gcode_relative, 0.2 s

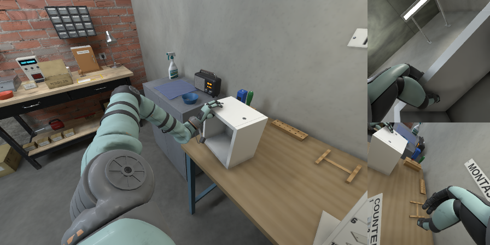R 604 -128 390, 0 0 -100, 64 77 0, 18, tips 12 24 105, 20 55 106, 5 54 106. L 523 437 236, 99 -14 -9, -9 0 -100, 10, tips 13 -26 104, 18 -48 105, 4 -49 105. Base. Head 54 35. Camera 75 71 583, 45 66 -60, 81 -59 -5

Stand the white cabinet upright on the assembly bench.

T1 G91 G1 X0.0 Y0.0 Z0.0 A0.0 B0.0 C0.0 S18.5
T2 G91 G1 X0.5 Y0.3 Z-0.4 A0.0 B0.0 C0.0 S0.0
T2 M100 (thumb) 0.4 -0.3 -1.1
